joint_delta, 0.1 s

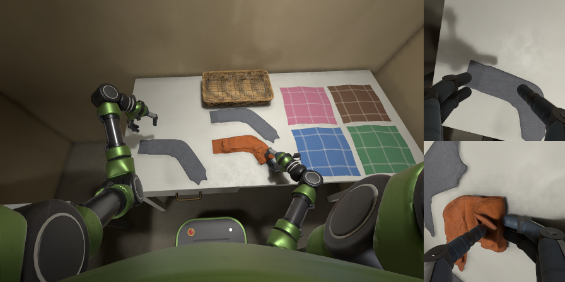R joints 41 -19 101 76 -67 88, 431 -295 824, 50 26 -83, -73 -39 -56, 23, tips 0 -20 144, 12 20 145, -12 19 145. L joints 15 20 88 42 -104 102, 583 280 927, 0 0 -100, 25 -97 0, 65, tips 0 42 146, 12 -40 147, -12 -40 147. Torso joints 677. Base. Head -3 62. Camera 97 -3 1664, 47 -2 -88, -5 -100 0

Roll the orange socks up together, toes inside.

R495502497493505505491t500506498i500497499m500496499 L500500500500500500501t500500500i500500500m500500500 B500500500
